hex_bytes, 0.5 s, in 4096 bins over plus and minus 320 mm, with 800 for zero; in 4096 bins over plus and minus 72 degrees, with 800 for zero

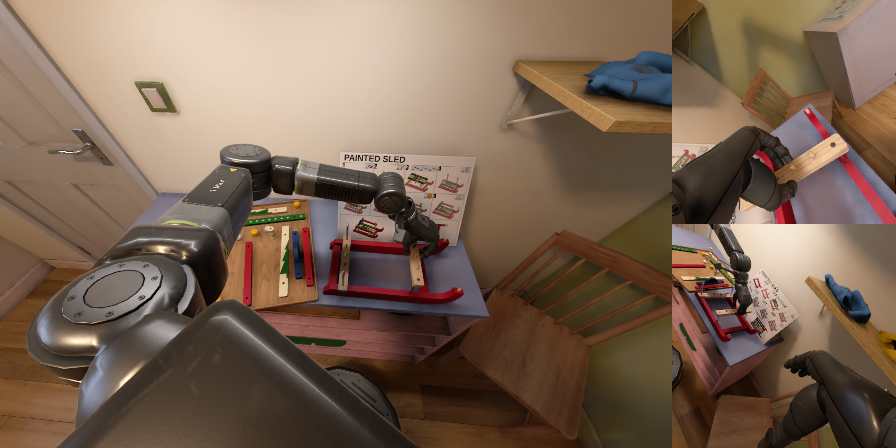R 599 243 90, 0 100 0, -35 0 94, 96, tips 15 -12 123, 21 106 124, 4 106 125, -13 107 122, -28 104 102. L 218 521 349, 0 100 -1, -100 0 8, 21, tips 15 -28 124, 24 -63 126, 6 -64 125, -11 -42 56, -22 -42 51. Base. Head 34 49. Camera 653, 0 75 66, 100 0 0

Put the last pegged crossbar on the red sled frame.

8008008008008008000008008008008008008008008008008008008008008008007FD814812800800800F0E800800800800800800800800800800800800800800800800800800800800
